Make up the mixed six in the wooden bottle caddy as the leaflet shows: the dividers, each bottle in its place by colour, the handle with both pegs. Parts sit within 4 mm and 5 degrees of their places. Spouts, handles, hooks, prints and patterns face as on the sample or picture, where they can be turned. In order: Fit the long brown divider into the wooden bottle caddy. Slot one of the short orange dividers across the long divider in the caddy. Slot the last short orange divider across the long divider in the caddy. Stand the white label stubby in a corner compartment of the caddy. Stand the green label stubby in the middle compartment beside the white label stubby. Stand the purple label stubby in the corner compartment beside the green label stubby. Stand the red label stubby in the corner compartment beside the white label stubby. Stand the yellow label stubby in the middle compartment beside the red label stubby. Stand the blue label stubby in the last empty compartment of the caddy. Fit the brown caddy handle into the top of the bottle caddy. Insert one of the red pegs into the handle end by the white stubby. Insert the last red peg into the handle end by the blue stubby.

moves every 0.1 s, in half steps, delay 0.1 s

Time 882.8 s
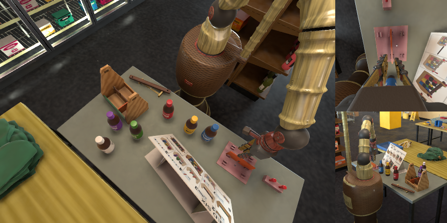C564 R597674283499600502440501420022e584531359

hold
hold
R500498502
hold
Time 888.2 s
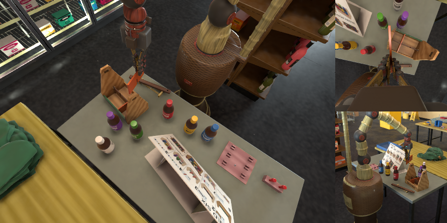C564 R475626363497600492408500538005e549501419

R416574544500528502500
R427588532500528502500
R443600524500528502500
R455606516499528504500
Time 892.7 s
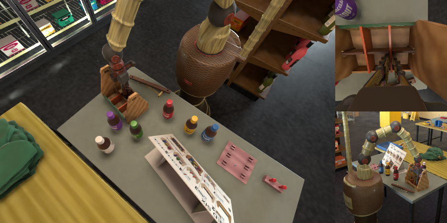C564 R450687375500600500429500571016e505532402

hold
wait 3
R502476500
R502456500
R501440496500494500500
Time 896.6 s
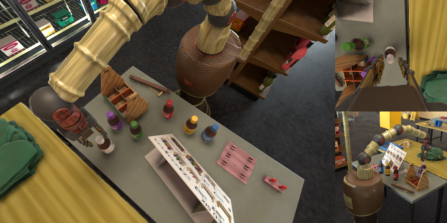C564 R436652293500600500434500425046e506548366

R501496504
R501496506
hold
hold
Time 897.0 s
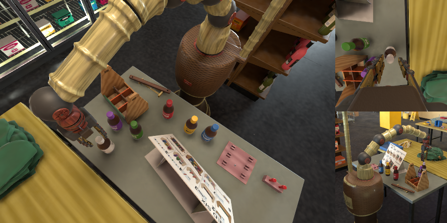C564 R436652294500600500434500425046e506548366

hold
R498508508502500498500
R497520514
R497534514
R498536508
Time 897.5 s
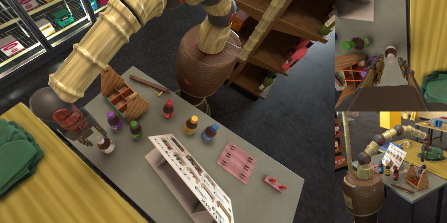C564 R436654295500600501434501425046e505550366

R501532504
R502524502500500500460
R502512500500500500460
R502504502500500500460
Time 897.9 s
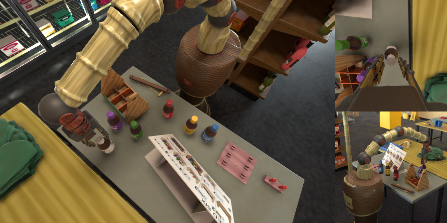C564 R435662296501600501434501425046e504553365

hold
R502496502500500502460
R502496502500500502462
hold
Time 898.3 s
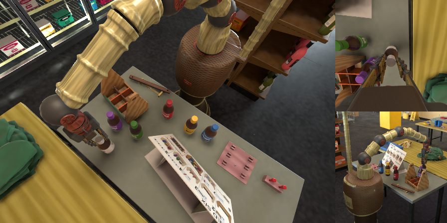C564 R435663296501600501434501425034e504553365

hold
hold
hold
R502478502
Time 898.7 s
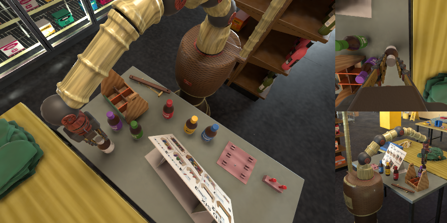C564 R435663296500600501434501425029e504553365

R499456506
R485428521
R470410540
R456406558500502500500
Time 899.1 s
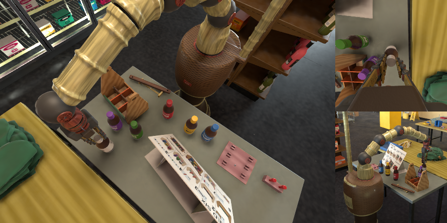C564 R434657297500600502434501425029e505550367

R448412566500504500500
R444426573
R451434581
R471442592500502500500
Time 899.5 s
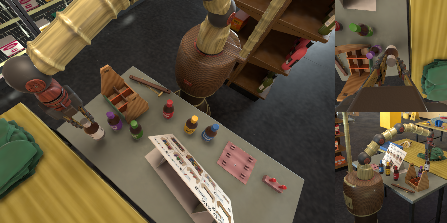C564 R424641309501600501433501426029e502543375

R493448601500504500500
R517456604500504500500
R534460602500504500500
R554474595
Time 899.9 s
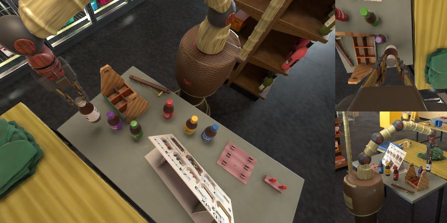C564 R421632329500600500431500427029e505531387

R571486582502504498500
R590504555
R600518531502502498500
R599534508502502498500
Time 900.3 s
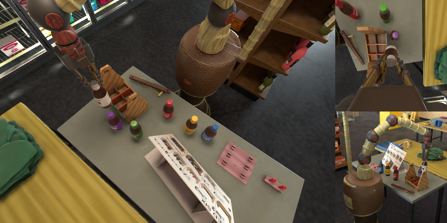C564 R434630345500600500430500429029e516518398

R587538497
R561534493500502498500
R536526496
R516512500
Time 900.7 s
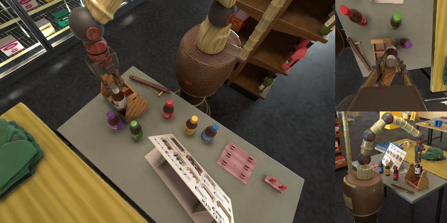C564 R451638345500600501429501430029e524515399

hold
hold
hold
hold
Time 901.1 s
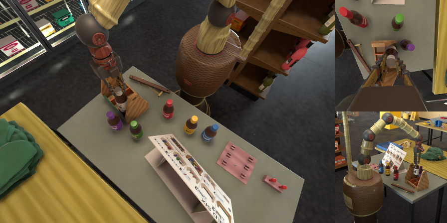C564 R453641345501600501429501430029e524515399

R502492500
hold
R502492498
hold
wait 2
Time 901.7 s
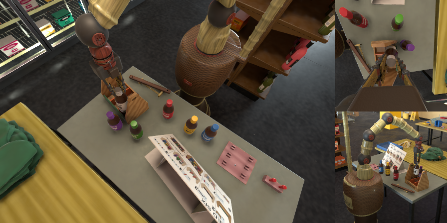C564 R453641345501600501429501430029e524515398

R511500498
R517512496
R517522496
R511528496
R504534499
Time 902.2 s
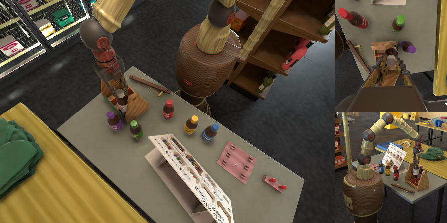C564 R455644344500600501429501430029e524516398

R503542503
R502546502
R502546502
R502536502
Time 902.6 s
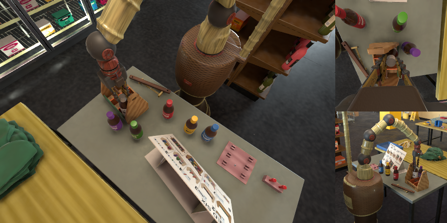C564 R456654344500600501429501430029e521520395

R502526502502500500517
R502510500
R504502501
hold
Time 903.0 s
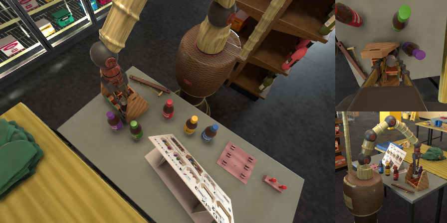C564 R455660344500600502429501430030e519523393

hold
hold
hold
hold
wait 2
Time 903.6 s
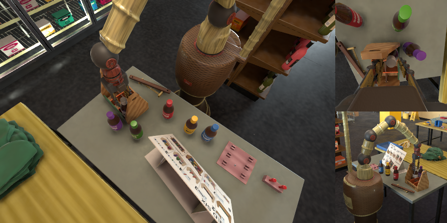C564 R456661344500600502429502430046e519523392

R502476500
R498454500
R478426491498492500500
R459418480500484500500
R451416456500478500500
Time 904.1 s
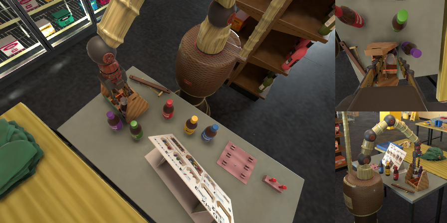C564 R454653343500600502430501429046e520520394

R464428434500476500500
R503448415500476500500
R543472409500476500500
R579502422498476500500
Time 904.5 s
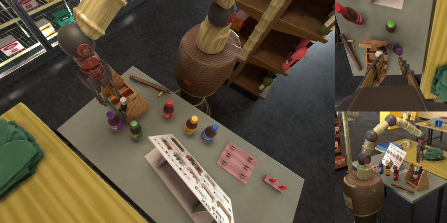C564 R447639331500600502442502419046e519521390

R594526439498476502500
R594546456498478502500
R582554465498480500500
R554552478498484498500
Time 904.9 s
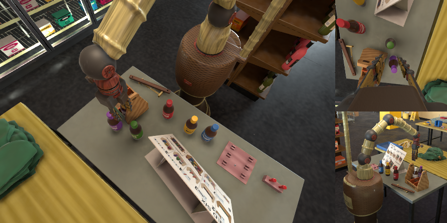C564 R464643317499600502456501410046e526521384

R529540490
R511522498498496500500
hold
hold
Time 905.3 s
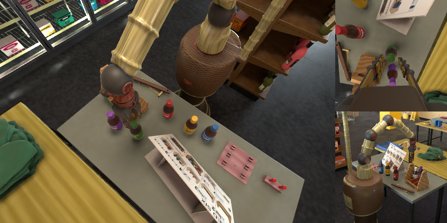C564 R471652313500600501463501407046e527524380

hold
hold
Re489502485
hold
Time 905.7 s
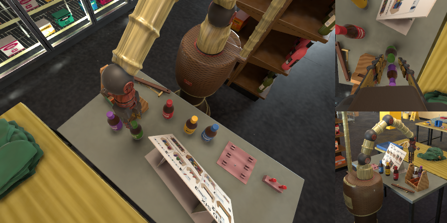C564 R471652313500600501464501407046e527523381

hold
R497508505500500500500
R494522507
R494536507
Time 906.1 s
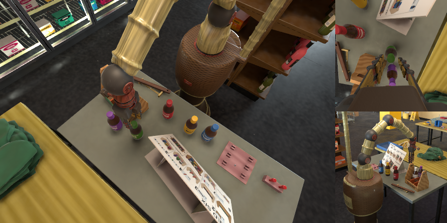C564 R471653313500600501464501407046e527523380

R497538503
R500534502
R502524502500500500460
R502512502500500500460
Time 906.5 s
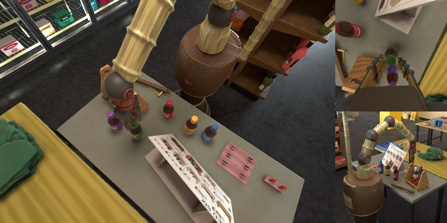C564 R470661314500600501464501407046e524527378

R501504504500500500460
hold
R499498504500500500460
R500498502500500500466
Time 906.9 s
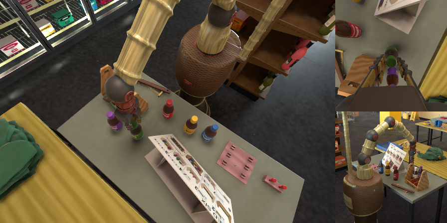C564 R470663314500600501464501407034e524528377

hold
hold
hold
hold
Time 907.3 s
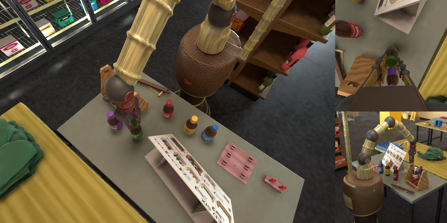C564 R470663314500600501464501407029e524528377

R502478502
R502456502500502500500
R496420501500504500500
R492396500498508502500
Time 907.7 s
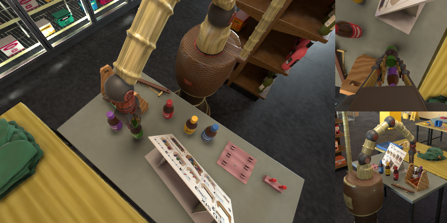C564 R471661314501600502463502407029e524527378

R485378501498510502500
R482376500498512500500
R471378502498512500500
R462386504498512500500
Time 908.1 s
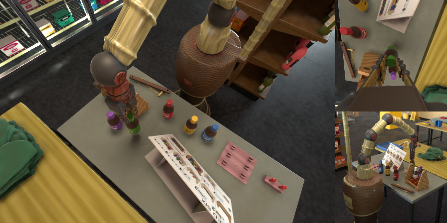C564 R468640314501600502457502410029e528519384

R454388514500512502500
R453392524500512502500
R447402541498512502500
R444416557498512502500
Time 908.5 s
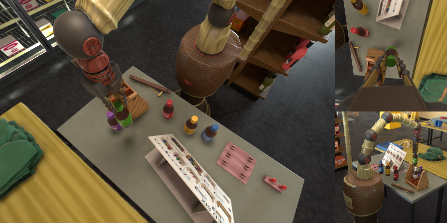C564 R460619316501600502450502414029e528515388

R434440571500512502500
R429464578500512502500
R430494582500512500500
R436518584500512500500
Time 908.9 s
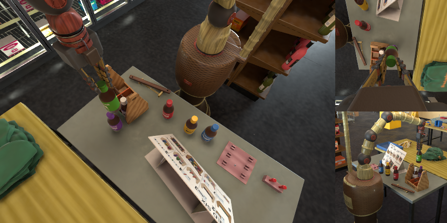C564 R448607329501600501443501418029e525512395

R455544582502514500500
R474562576502514500500
R497578565502512500500
R515584553502512500500
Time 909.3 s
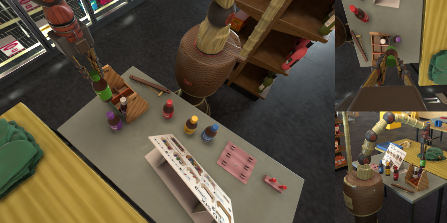C564 R437616345501600501435501424029e521513401

R526584541502510500500
R528578531500510500500
R522558521500506498500
R515538514
